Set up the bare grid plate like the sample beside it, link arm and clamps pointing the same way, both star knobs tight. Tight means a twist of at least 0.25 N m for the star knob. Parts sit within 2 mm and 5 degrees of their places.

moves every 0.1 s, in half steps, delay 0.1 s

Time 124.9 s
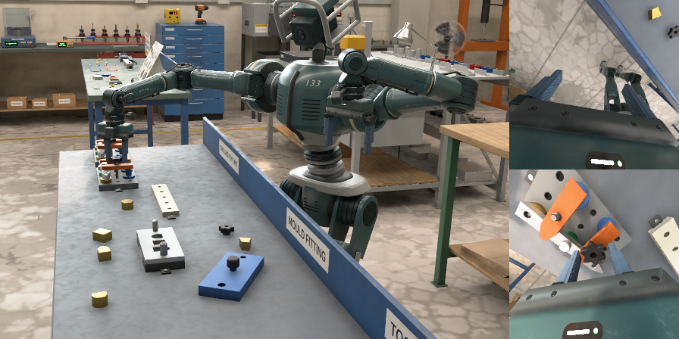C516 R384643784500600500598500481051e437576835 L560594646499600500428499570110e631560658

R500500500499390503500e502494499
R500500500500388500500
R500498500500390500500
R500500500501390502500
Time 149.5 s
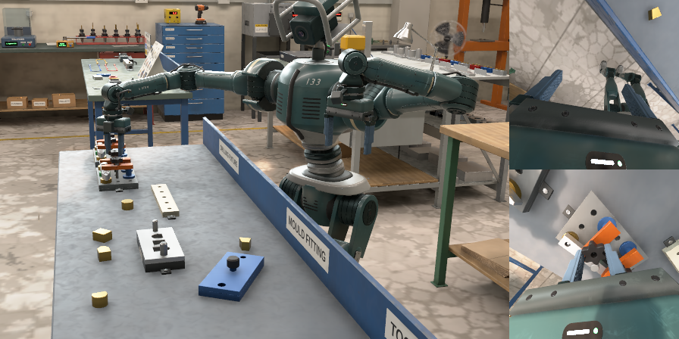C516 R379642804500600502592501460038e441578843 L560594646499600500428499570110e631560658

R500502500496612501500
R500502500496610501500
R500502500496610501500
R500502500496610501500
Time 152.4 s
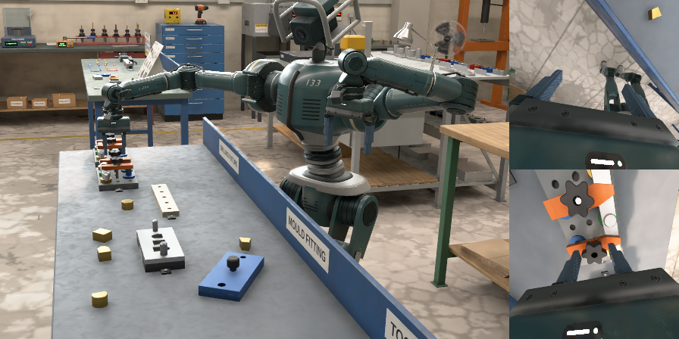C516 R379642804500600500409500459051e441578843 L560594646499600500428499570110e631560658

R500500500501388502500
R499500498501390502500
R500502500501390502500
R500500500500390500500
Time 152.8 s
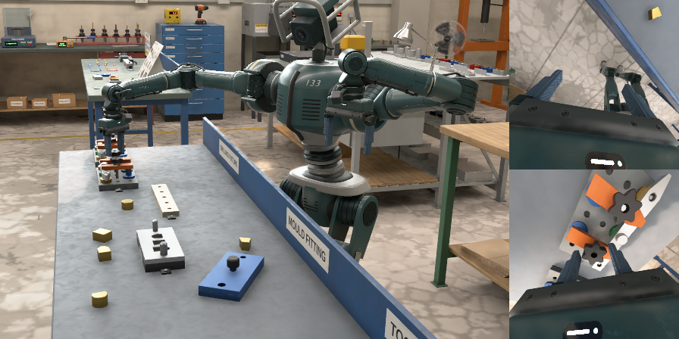C516 R379642803500600500467500406051e441577843 L560594646499600500428499570110e631561658

R500500500500390500500
R500500500501390502500
R500500500501388502500
R501500502501388502500
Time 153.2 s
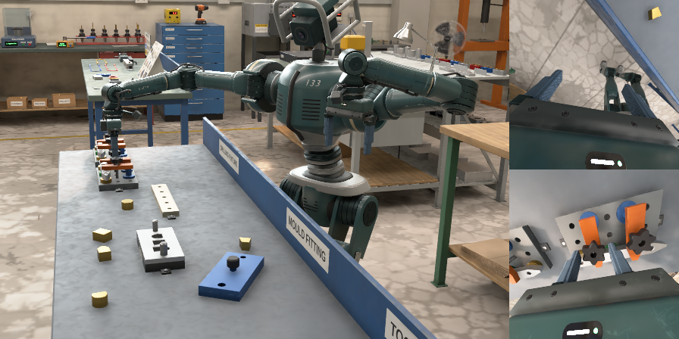C516 R379642803500600500536500407051e441577843 L560594646499600500428499570110e631561658

R500500500501390502500
R500500500501390502500
R500500500500390500500e499494498
R500500500500390500500
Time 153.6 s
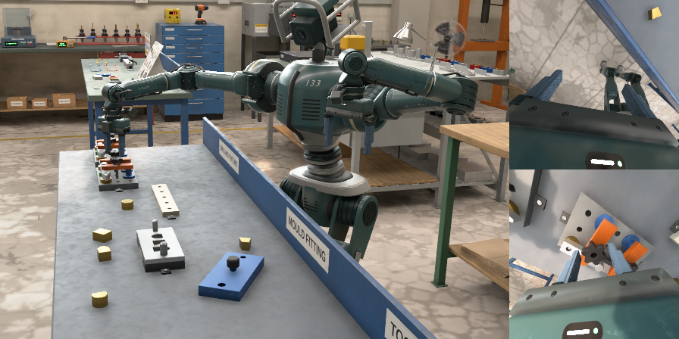C516 R379642804500600500592500461051e442578843 L560594646499600500428499570110e631561658

R500500500500390500500
R500500500501388502500
R500500500501388502500
R500500500501390502500
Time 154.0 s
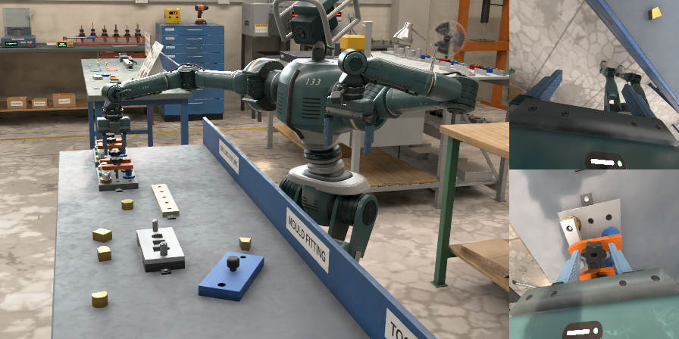C516 R379642803500600500592500540051e441577843 L560594646499600500428499570110e631560658

R500500500500390500500
R500500500500390500500
R500500500501388502500
R500500500501414502500
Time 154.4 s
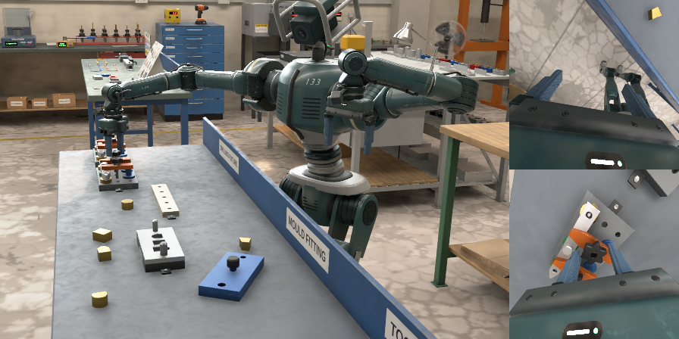C516 R379642803500600500535500594051e441577843 L560594646499600500428499570110e631560658

R500500500500456500500
hold
hold
hold
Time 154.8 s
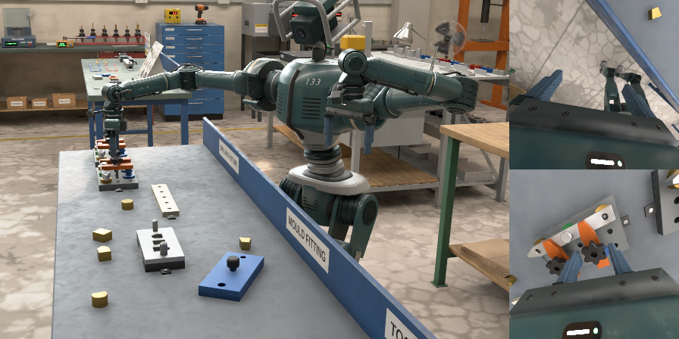C516 R379642803500600500496500600051e442578843 L560594646499600500428499570110e631560658

R500500500500500500477
hold
hold
hold
hold
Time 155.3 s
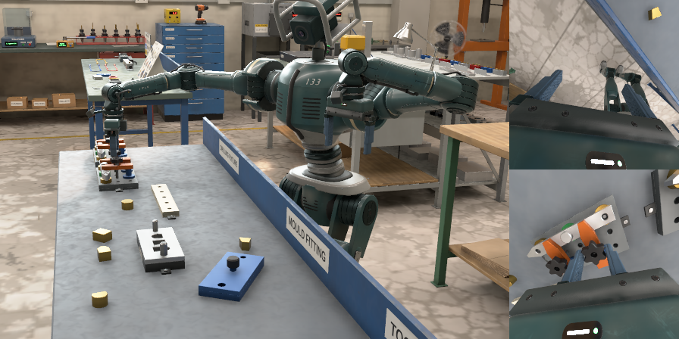C516 R379642803500600500496500600039e442578843 L560594646499600500428499570110e631560658

hold
R500500500500524500500
R500500500500568500500
R500500500499600498500
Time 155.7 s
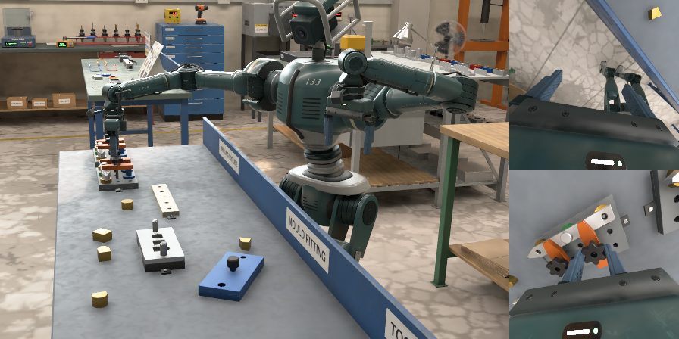C516 R379642803500600500502500600038e442578843 L560594646499600500428499570110e631560658

R500500500499610498500
R500500500499610498500
R500500500499610498500
R500500500499610498500
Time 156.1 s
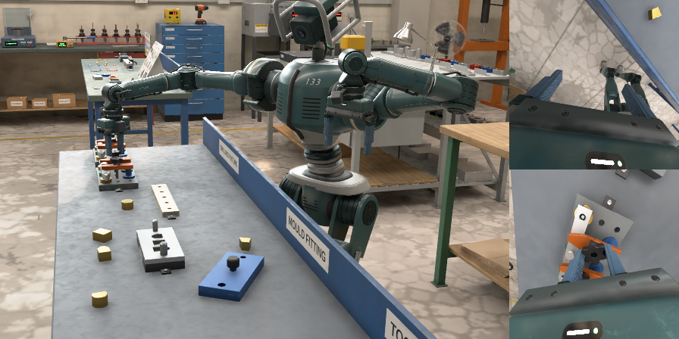C516 R379642803500600501570500571038e442578843 L560594646499600500428499570110e631560658

R500500500496610498500
R500500500496612498500
R500500500496612498500
R500500500496610498500
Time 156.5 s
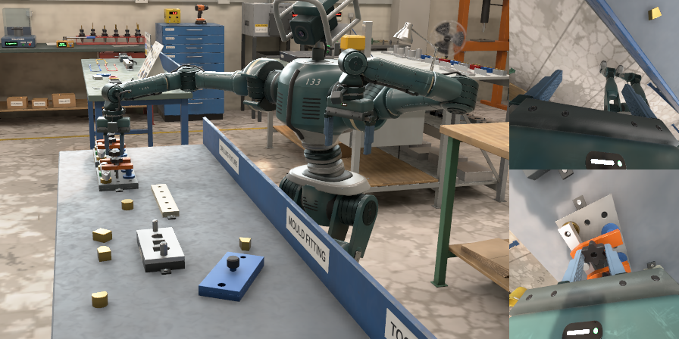C516 R379642803500600501600500499038e441578843 L560594646499600500428499570110e631560658

R500500500496610498500
R500500500497612499500
R500500500496612501500e501494504
R500500500496612501500
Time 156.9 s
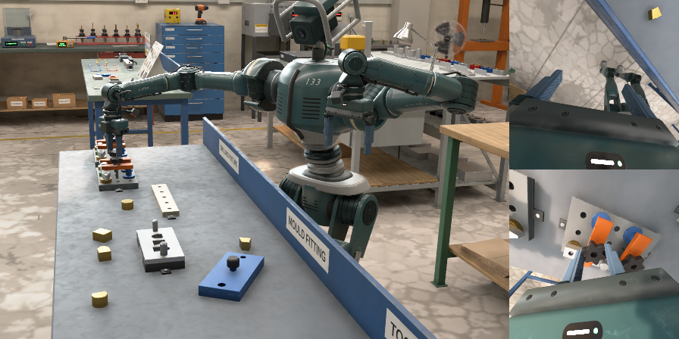C516 R379642803500600502569501427038e441579843 L560594646499600500428499570110e631560658

R500500500496612501500
R500500500496610501500
R502500499496610501500
R502500499496610501500
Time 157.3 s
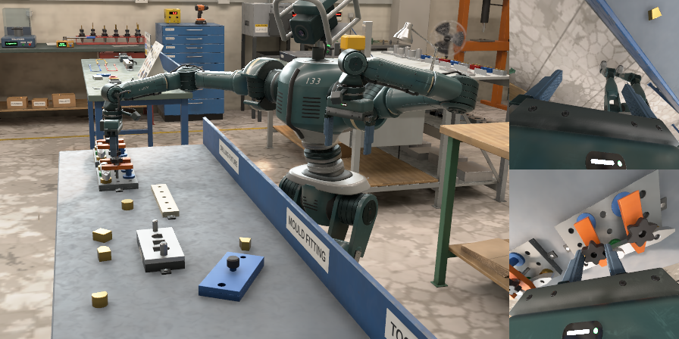C516 R379642804500600502495502400038e441578843 L560594646500600500428499570110e631560658

R502500499496612501500
R502500499496612501500
R502500499496610501500
R500500500497610502500
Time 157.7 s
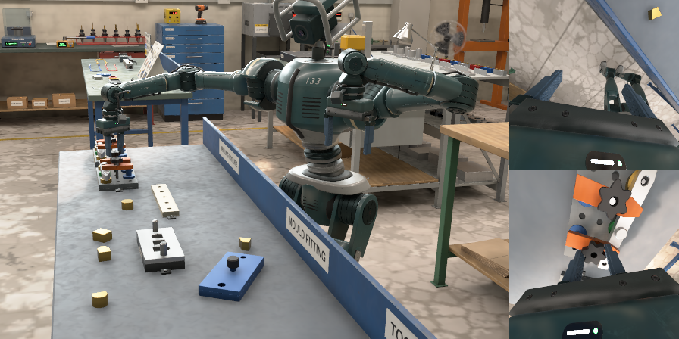C516 R379642804501600502424502435038e441578842 L560594646500600500428499570110e631560658

R500500500497612502500
R500500500497610502500e503492505 Le498500501
R500500500497610502500
R500500500497586502500
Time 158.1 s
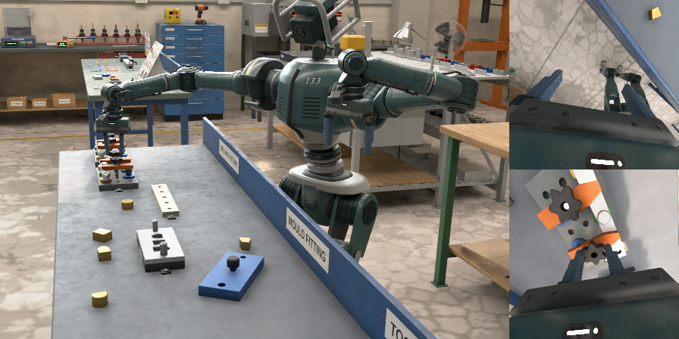C516 R379642804501600501400501509038e441578843 L560594646500600500428499570110e631560658

R500500500498544501500
hold
R500500500498502501500
hold
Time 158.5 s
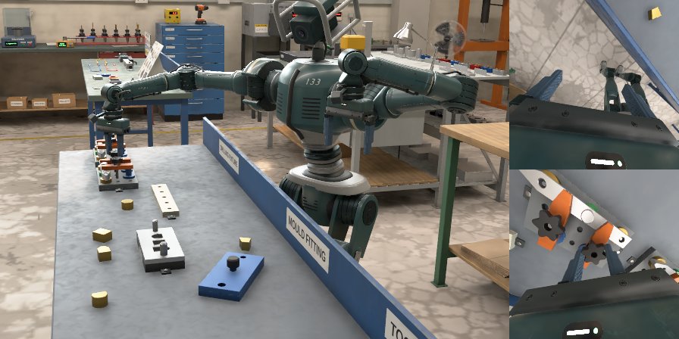C516 R379642804501600501411501546038e441578843 L560594646499600500428499570110e631560658

hold
R500500500498500501513
hold
hold
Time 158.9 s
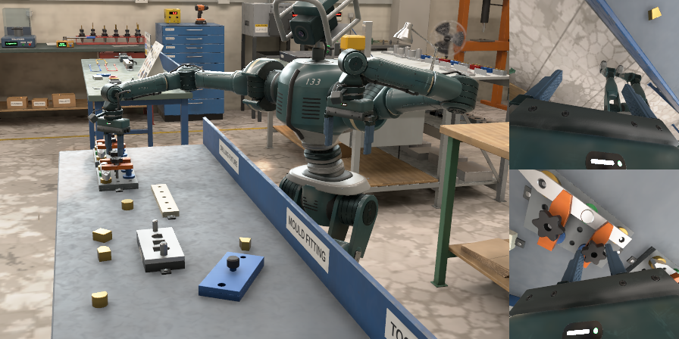C516 R379642804501600501412501547044e441578843 L560594646499600500428499570110e631560658

hold
R499500498499476503500
R500500500499434503500
R500500500501402502500
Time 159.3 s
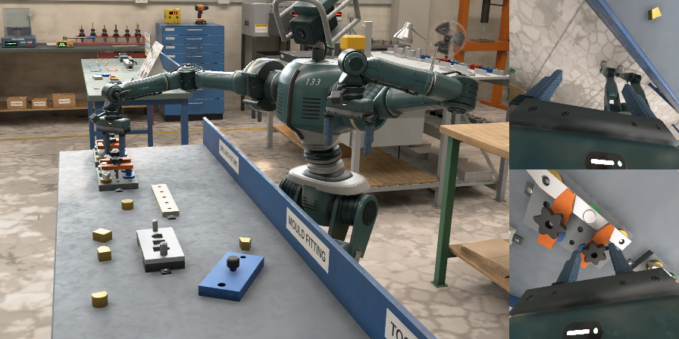C516 R379642803500600500406500535051e442578843 L560594646499600500428499570110e631560658

R500500500501390502500
R500500500501388502500
R500500500501390502500
R500500500501390502500
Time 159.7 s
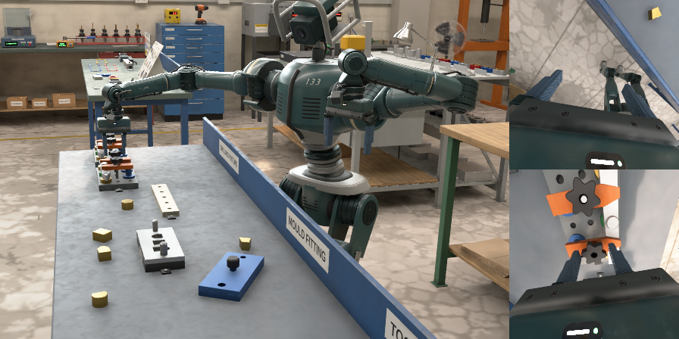C516 R379642804500600500409500459051e442578843 L560594646499600500428499570110e631560658

R500500500501388502500
R500500500501388502500
R500500500501390502500
R500500500501390502500
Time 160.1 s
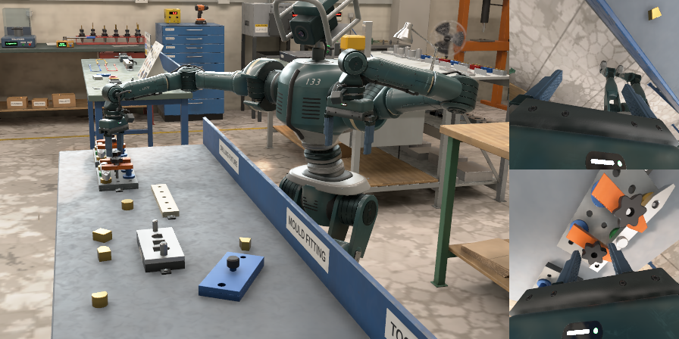C516 R379642804500600500467500406051e442578843 L560594646499600500428499570110e631560658

R500500500501390502500e497494499
R500500500501390502500
R500500500501388502500
R500502500503390501500
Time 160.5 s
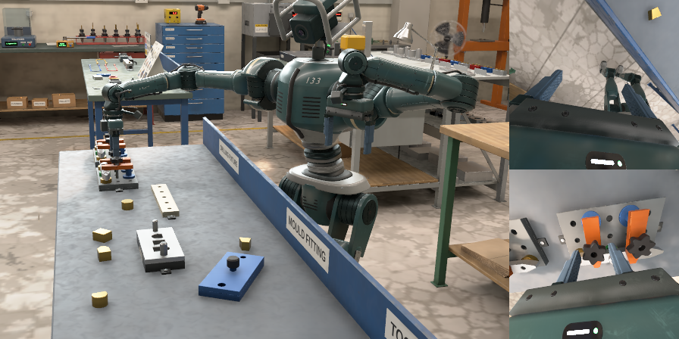C516 R379642803500600500545500411051e442578843 L560594646499600500428500570110e631559658

R500500500501390502500
R500500500500390500500
R500500500500390500500
R500500500501388502500
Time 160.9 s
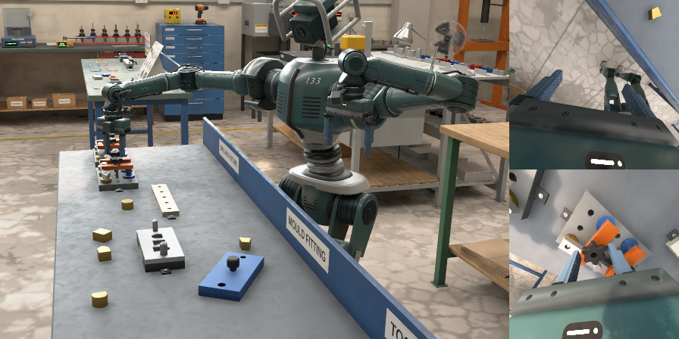C516 R379642804500600500596500471051e442578843 L560594646499600500428499570110e631559658

R500500500501390502500
R500500500501390502500
R500500500500390500500
R500500500500390500500
